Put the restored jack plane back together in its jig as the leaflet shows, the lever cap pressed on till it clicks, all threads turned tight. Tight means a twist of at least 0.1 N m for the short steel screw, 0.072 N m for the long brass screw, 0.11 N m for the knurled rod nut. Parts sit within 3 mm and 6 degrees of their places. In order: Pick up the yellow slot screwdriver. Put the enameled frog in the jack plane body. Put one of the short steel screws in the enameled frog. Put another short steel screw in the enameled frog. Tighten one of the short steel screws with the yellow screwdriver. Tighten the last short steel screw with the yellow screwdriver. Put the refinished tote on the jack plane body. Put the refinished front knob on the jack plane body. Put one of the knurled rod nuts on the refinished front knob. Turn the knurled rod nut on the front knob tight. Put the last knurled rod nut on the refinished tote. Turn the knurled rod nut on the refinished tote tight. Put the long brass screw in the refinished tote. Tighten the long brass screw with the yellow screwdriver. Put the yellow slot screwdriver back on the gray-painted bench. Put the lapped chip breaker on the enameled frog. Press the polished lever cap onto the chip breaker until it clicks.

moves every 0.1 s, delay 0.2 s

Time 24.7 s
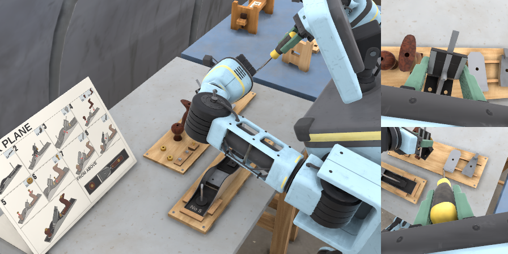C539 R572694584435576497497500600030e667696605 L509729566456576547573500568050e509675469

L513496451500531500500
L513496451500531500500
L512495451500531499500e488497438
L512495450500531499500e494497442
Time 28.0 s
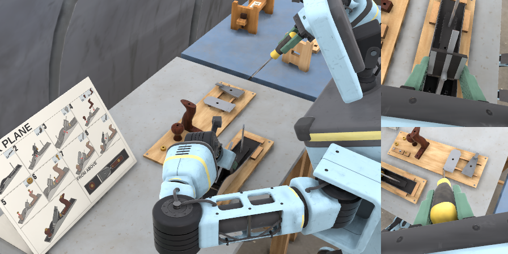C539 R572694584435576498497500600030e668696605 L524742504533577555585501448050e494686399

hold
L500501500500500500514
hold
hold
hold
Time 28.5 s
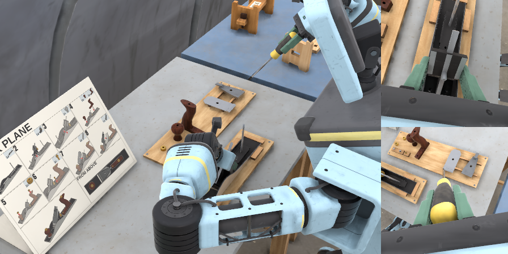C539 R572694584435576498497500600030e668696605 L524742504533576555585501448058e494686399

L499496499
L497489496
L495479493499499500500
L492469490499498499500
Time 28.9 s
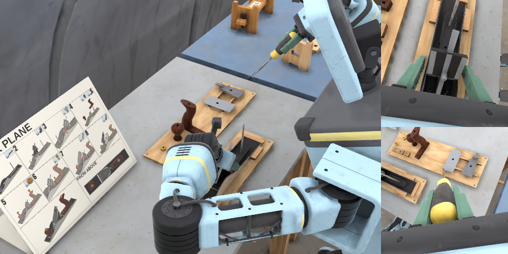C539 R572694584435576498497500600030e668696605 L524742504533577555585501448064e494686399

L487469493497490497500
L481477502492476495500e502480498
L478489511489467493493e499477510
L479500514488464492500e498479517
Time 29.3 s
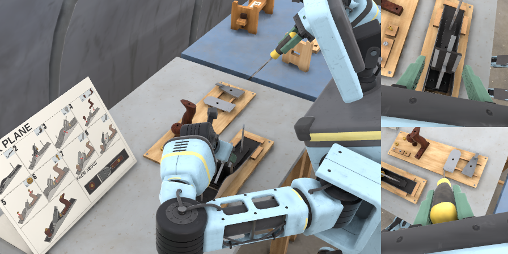C539 R572694584435576497497500600030e668696605 L520730500531577556589498454064e496682394

L480506514489463491487
L481509513489463492500
L482510512489463492492
L482511512489462492500e499486532
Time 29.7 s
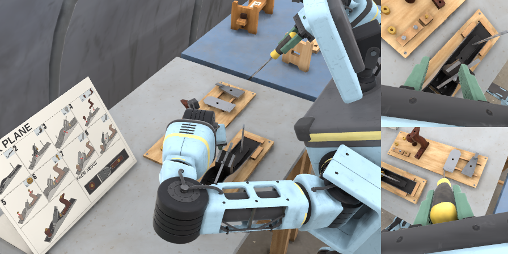C539 R572694584435576498497500600030e667696605 L511728506512583554598482506049e495673400

L482511511489463492492
L483512510488463492500
L484512509488463491493
L485513509489463492500e503494535
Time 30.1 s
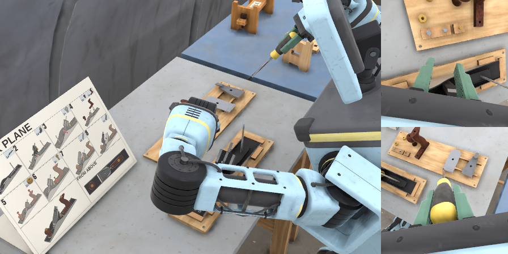C539 R572694584435576498497500600030e667696605 L503733511496591542576475560033e494668413

L485514509489463492496
L486514509489463492500
L488515508489465492500
L490516507489466493500
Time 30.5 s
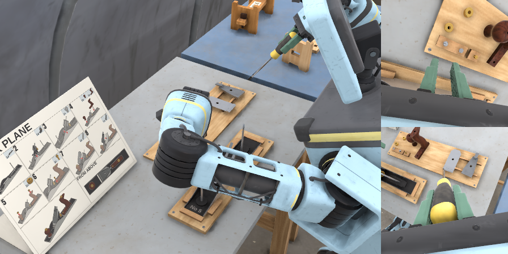C539 R572694584435576498497500600030e667696605 L496739515492597522527481594022e495666429

L493514506491471494500
L495510505494479495500
L497506503497487497500
hold
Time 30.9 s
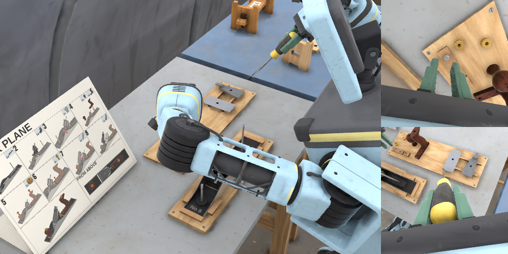C539 R572694584435576498497500600030e667696605 L491746518498600503476496597022e496670442

hold
hold
L501505500
L501511501500502501500
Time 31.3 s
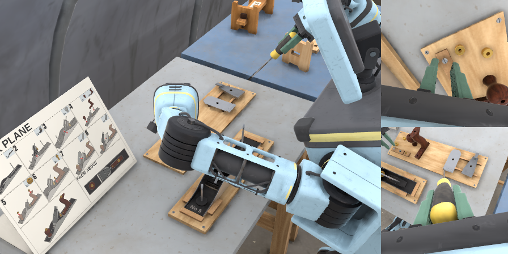C539 R572694584435576498497500600030e667696605 L491747518500600500465500594022e497672445

L501514501
L500513500
L500508499
L500502500501500500500
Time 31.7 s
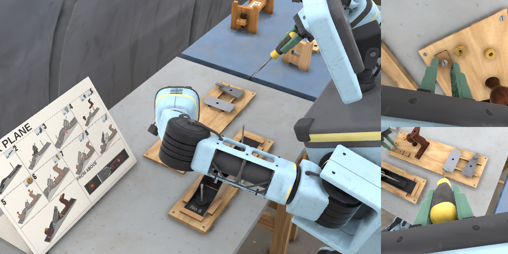C539 R572694584435576498497500600030e667696605 L491751519500600500467499594022e497674445

hold
L500500500500500500492
hold
hold
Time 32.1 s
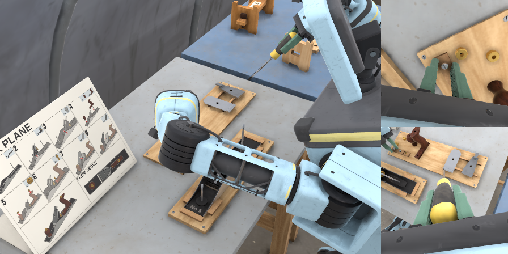C539 R572694584435576498497500600030e667696605 L491753519499600501467499594022e497675445

L500500500500500500494
hold
L500500500500500500496
hold
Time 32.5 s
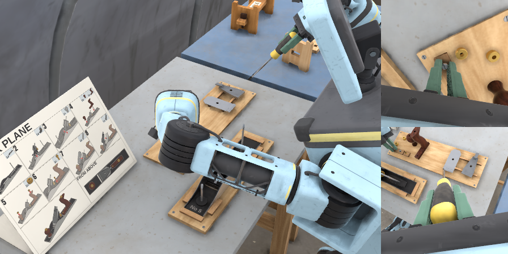C539 R572694584435576498497500600030e667696605 L491753519499600501467499594010e497675445

L500500500500500500496
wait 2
L500492500
L501482499
L504470496500505500500e502481492
L510462490500512500500e502475488
L518461483500519500500e501475480
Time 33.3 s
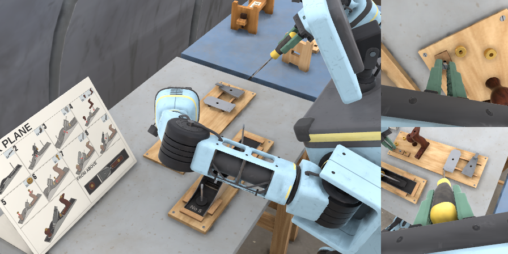C539 R572694584435576498497500600030e667696605 L491749518499600501467499594010e497673445

L525467476499524500500e499482475
L530472471499527500500e499484471
L534480467499527499500e499488471
L537489465499527499500e499492472
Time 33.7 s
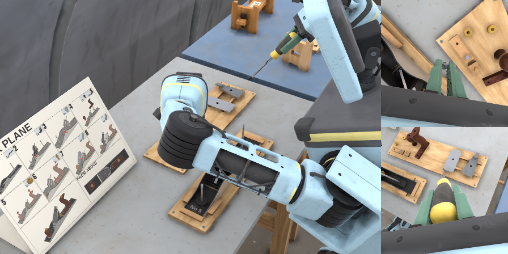C539 R572694584435576497497500600030e668696605 L499733512499600501493499600010e497663436

L536496465500527499500e499496474
L531512471500525499500e497504481
L525524479499521500500
L516526490499512500500
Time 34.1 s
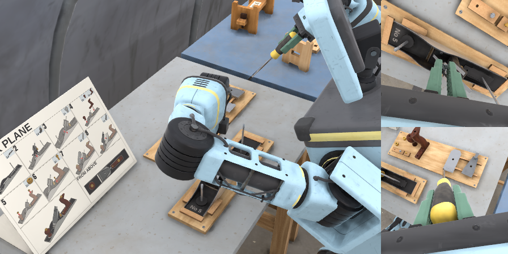C539 R572694584435576497497500600030e668696605 L515727497499600501534499594010e497658423

L507519500500504499500
L503511502
hold
hold
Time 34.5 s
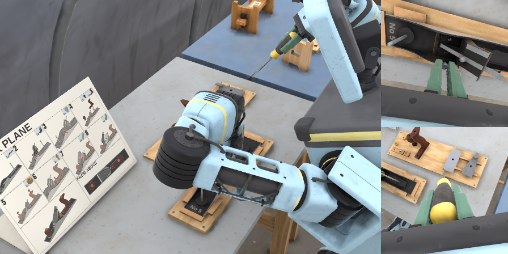C539 R572694584435576498497500600030e667696605 L522737492500600501552500585010e495663423

hold
L500504501
L500509501
L500514500
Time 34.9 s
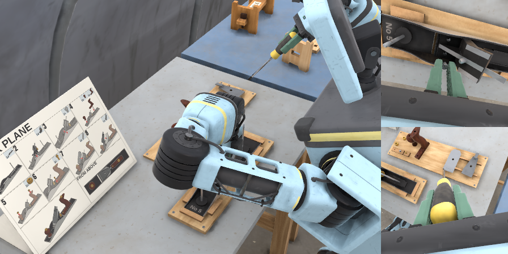C539 R572694584435576498497500600030e667696605 L522738493500600501552499585010e495663423

L500516500
L500515500
L500512500
L501507500
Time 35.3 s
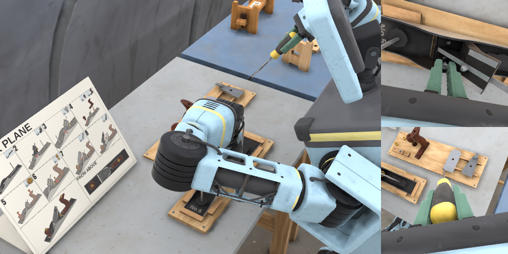C539 R572694584435576498497500600030e667696605 L522744493500600501552499585010e494666425

L500502500
hold
hold
L500502500
L499503500
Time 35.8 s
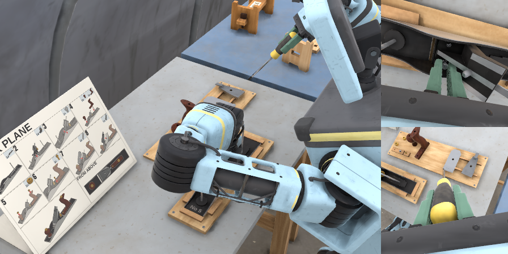C539 R572694584435576498497500600030e667696605 L522747493500600501552499585010e494668425

L499504500
L500505499
hold
L500501500
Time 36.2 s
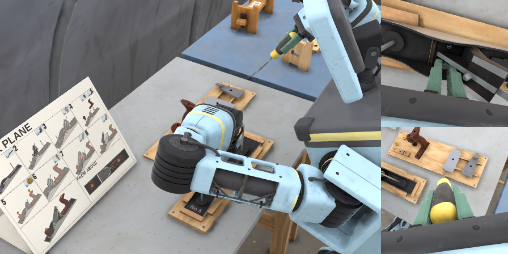C539 R572694584435576498497500600030e667696605 L522748493500600501552499585010e494669425

hold
hold
L500502500
L500504500e501498503
Le501499503
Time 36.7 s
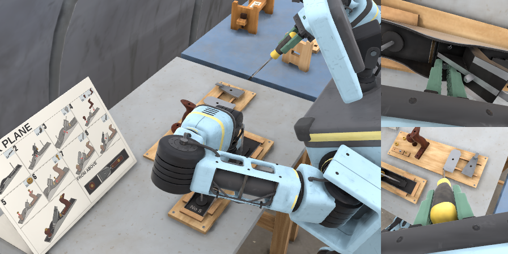C539 R572694584435576498497500600030e667696605 L522749493500600501552499585010e494669425

L500500500
L500500500
hold
hold
L500501500
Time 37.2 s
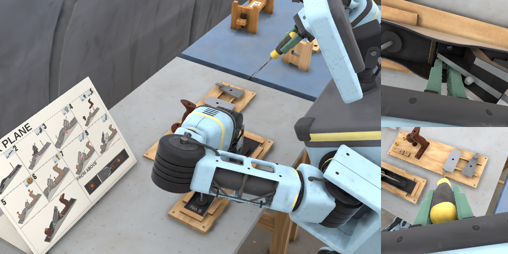C539 R572694584435576498497500600030e668696605 L522750493500600501552500585010e494669426

hold
L500502500
hold
hold
L500500500
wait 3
L500500500500500500510
L500500500500500500506
hold
hold
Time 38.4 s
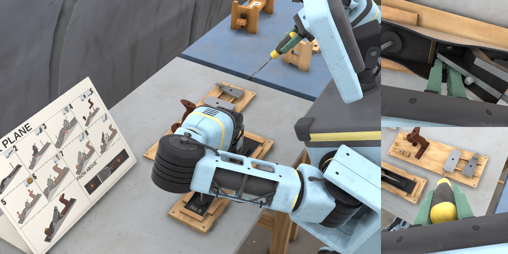C539 R572694584435576498497500600030e668696605 L522750493500600501552500585011e494669426

L500497500
L500490500
L500484500
L500481499
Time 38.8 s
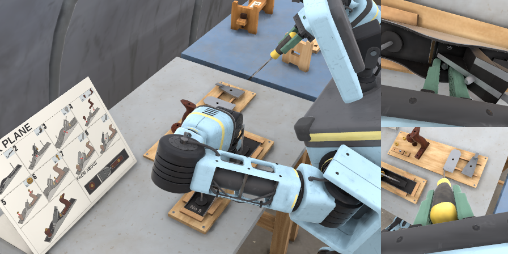C539 R572694584435576498497500600030e668696605 L522750493500600501552500585016e494669426

L499484500
L500491500
L500498500
hold
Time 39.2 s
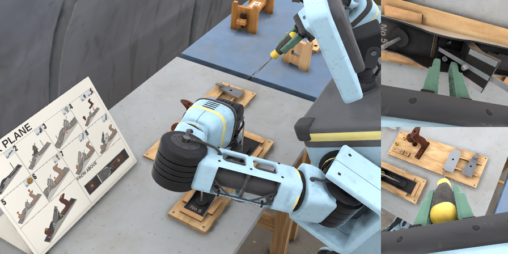C539 R572694584435576498497500600030e668696605 L522742493500600501552499585016e495666424

hold
L499492498
L496485499500499501500
L489485508500491501500
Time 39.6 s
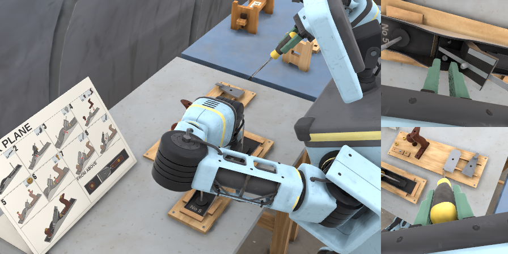C539 R572694584435576498497500600030e668696605 L522741492500600501552499585016e495665424

L482490520500482500503e503494512
L476502532500474500500e502499522
L473513540500469500505e502506531
L470522545500466500500
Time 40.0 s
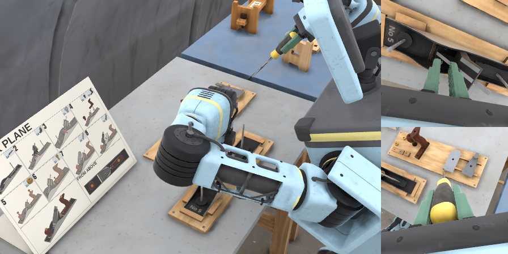C539 R572694583435576498497500600030e667696605 L516735497500600500535500594015e496663425

L471518545500466501500
L474515541501468501500
L476515537501470501500
L481512529500477501503
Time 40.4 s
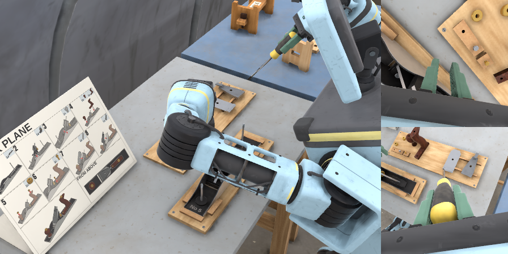C539 R572694584435576498497500600030e667696605 L503743516500600500486500599020e497667440

L487508520500485501500
L494504509501493501500
L498501502501498500500
hold
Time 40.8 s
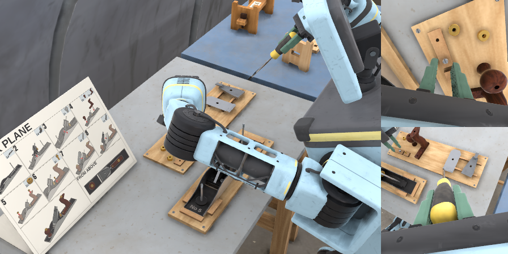C539 R572694584435576498497500600030e667696605 L495747527499600500457500590023e500672452

hold
L501506500
L502512500501501500500
L502514499
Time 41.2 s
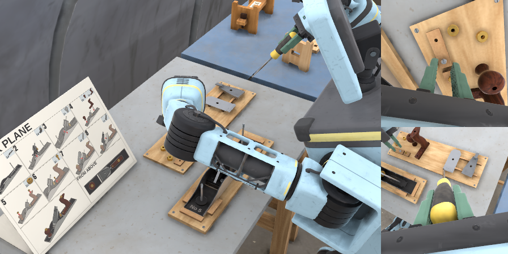C539 R572694584435576498497500600030e667696605 L495747527500600501456499590023e500673452

L500512499500501500500
L499508500
hold
hold
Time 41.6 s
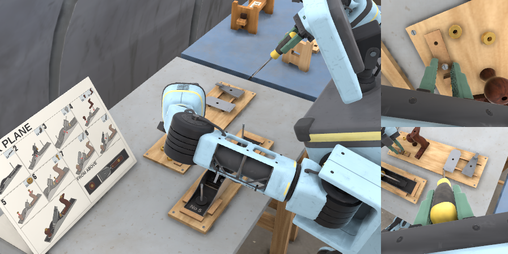C539 R572694584435576498497500600030e667696605 L496753527500600501458499591023e499675453

L501500500500500500492
hold
L500500500500500500492
L500499500500500500493
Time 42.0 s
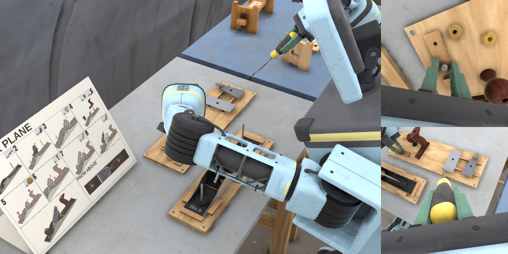C539 R572694584435576498497500600030e667696605 L496753527500600501458499591015e499676453

hold
L500500500500500500496
hold
L500500500500500500496
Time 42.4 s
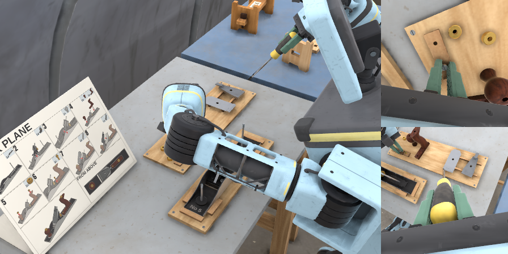C539 R572694584435576498497500600030e667696605 L496753527500600501458499591010e499676453

hold
L500500500
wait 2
L500492500
L501484498500501500500
L505476490500509500500
L511474479500518500500e496480477
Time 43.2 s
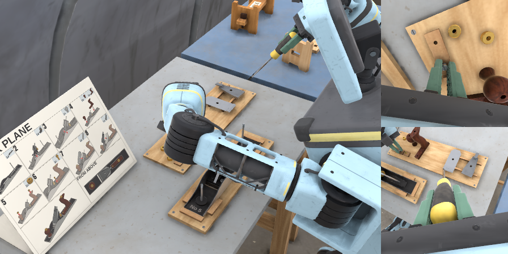C539 R572694584435576498497500600030e667696605 L496751527500600501458499591010e499675453

L517476469500527500500e494479469
L522482461500534500500
L524484457499538500500
L523485458499538500500
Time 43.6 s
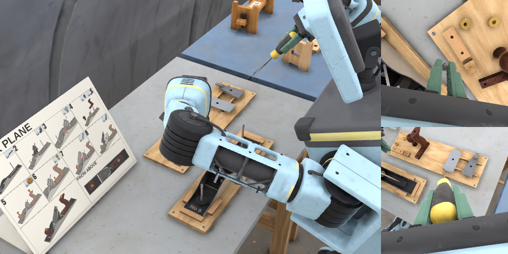C539 R572694584435576497497500600030e668696605 L502740517499600502488498599010e498667444

L523489461499536500500
L521494467499531500500
L514504482499519499500
L506512497e499503501
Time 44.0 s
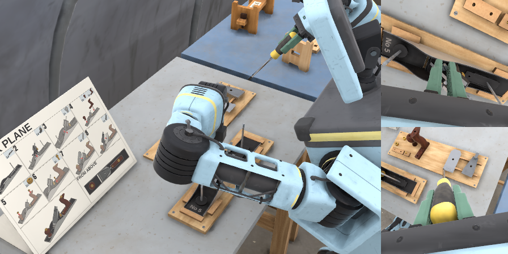C539 R572694584435576497497500600030e668696605 L512735499499600502543499590010e495664427

L502510502
hold
hold
L500500500
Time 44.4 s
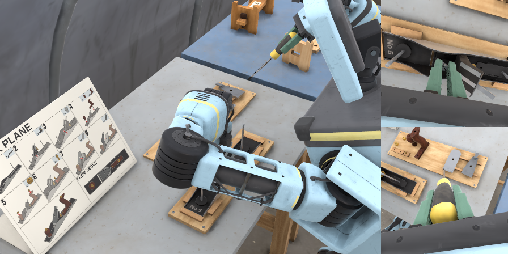C539 R572694584435576497497500600030e668696605 L515738497500600501552499585010e495664425

L500501500
L499504501
L499508502
L499514502
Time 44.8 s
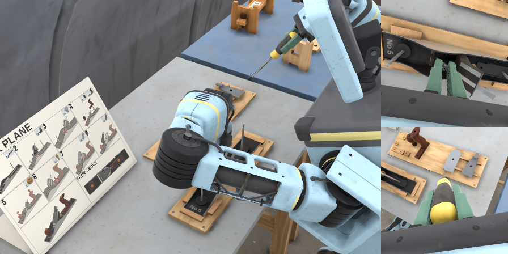C539 R572694584435576498497500600030e668696605 L515738497500600501552499585010e495664425

L500517500
L500516500
L500512500
L500507500
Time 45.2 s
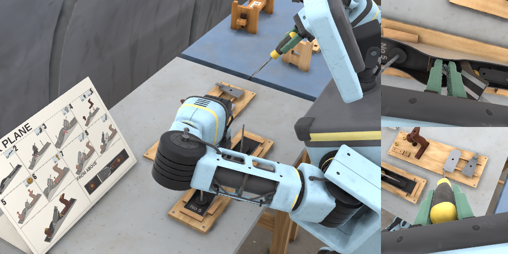C539 R572694584435576498497500600030e668696605 L515745497500600501552499585010e494667426

hold
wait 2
L499501500
L499503500499500499500
L500505499
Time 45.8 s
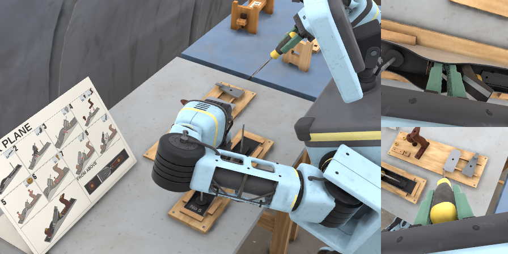C539 R572694584435576498497500600030e668696605 L515747497500600501552499585010e494669427

L500505499
L500503500
hold
hold
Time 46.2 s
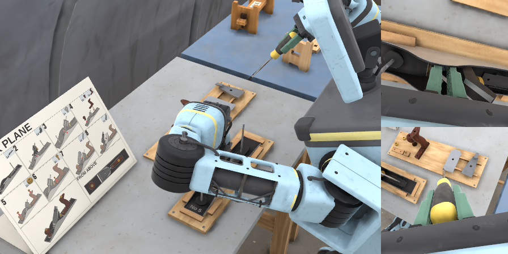C539 R572694584435576498497500600030e668696605 L515749497500600500552500585010e494670427

L500502500
L500504500
hold
L500501500
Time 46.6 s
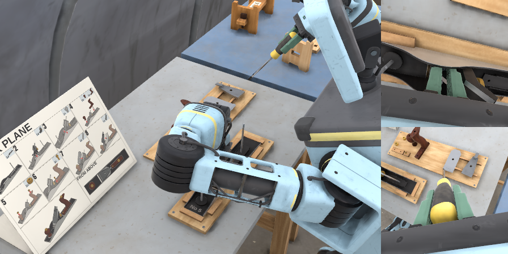C539 R572694584435576498497500600030e668696605 L515750497500600500552500585010e494671427

hold
hold
L500502500500500500510
L500502500500500500506
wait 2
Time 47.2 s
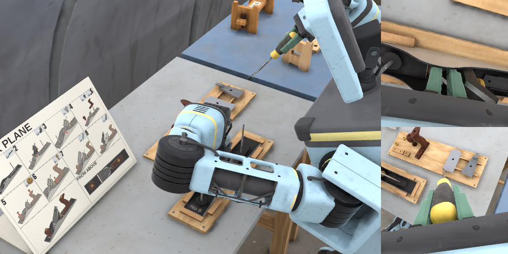C539 R572694584435576498497500600030e668696605 L515750497500600501552499585013e494671428

L500497500
L500489500
L500482500
L500480500
